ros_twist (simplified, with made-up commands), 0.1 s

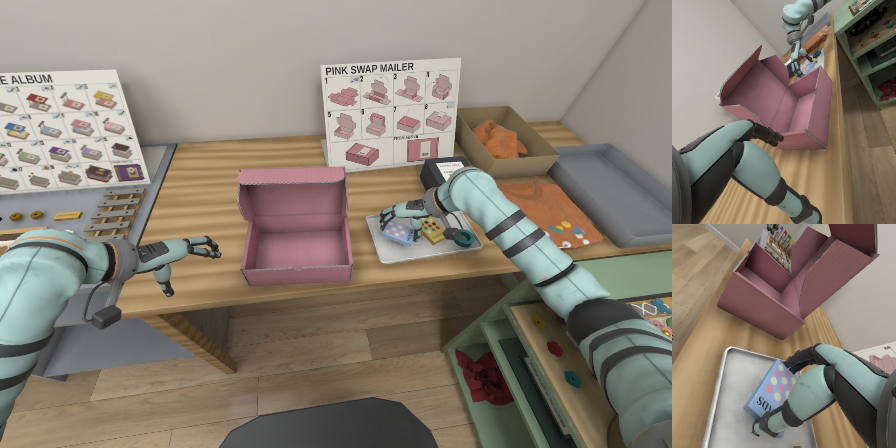R 521 -233 823, -1 0 -100, 56 83 0, 70, tips 12 -1 105, 18 81 106, 3 81 105. L 428 210 893, 9 -11 -99, -65 75 -14, 81, tips 12 13 102, 17 -90 104, 4 -92 104. Base. Head -8 43. Camera 147 -12 1349, 62 -10 -78, -14 -99 2

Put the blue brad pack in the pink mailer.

right_twist: {linear: {x: -0.007, y: 0.003, z: 0.002}, angular: {x: 0.00, y: 0.00, z: 0.00}}
right_gripper: {position: 0.055}
right_thumb: {thumb_x: 0.000, thumb_y: 0.000, thumb_z: 0.000}
right_index: {index_x: 0.000, index_y: 0.000, index_z: 0.000}
right_middle: {middle_x: 0.000, middle_y: 0.000, middle_z: 0.000}
left_twist: {linear: {x: 0.000, y: 0.000, z: 0.000}, angular: {x: 0.00, y: 0.00, z: 0.00}}
left_gripper: {position: 0.080}
left_thumb: {thumb_x: 0.000, thumb_y: 0.000, thumb_z: 0.000}
left_index: {index_x: 0.000, index_y: 0.000, index_z: 0.000}
left_middle: {middle_x: 0.000, middle_y: 0.000, middle_z: 0.000}
cmd_vel: {linear: {x: 0.000, y: 0.000}, angular: {z: 0.00}}
head: {pan: 0.00, tilt: 0.00}
